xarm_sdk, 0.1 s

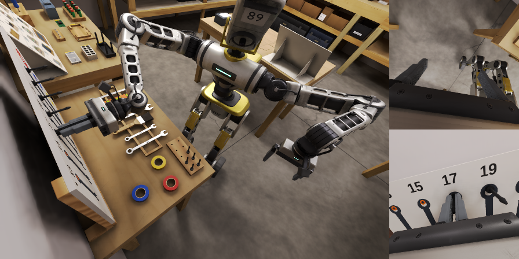R 688 -177 338, 96 -26 0, -26 -96 0, 7. L 286 392 211, 0 0 -100, 0 -100 0, 110. Base. Camera 752 215 760, -56 -25 -79, -57 81 16
right.set_servo_cartesian([688.0, -177.2, 338.3, -55.6, -89.7, -139.7])
right.set_gripper_position(53)
left.set_servo_cartesian([285.9, 391.6, 211.5, 179.9, 0.0, 0.1])
left.set_gripper_position(850)
base.move(0.0, 0.0, 0.0)

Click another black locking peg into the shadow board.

right.set_servo_cartesian([686.8, -177.3, 338.3, -56.6, -89.8, -138.8])
right.set_gripper_position(200)
left.set_servo_cartesian([285.7, 391.5, 211.6, 179.9, 0.0, 0.1])
base.move(-0.2, 0.0, 0.0)
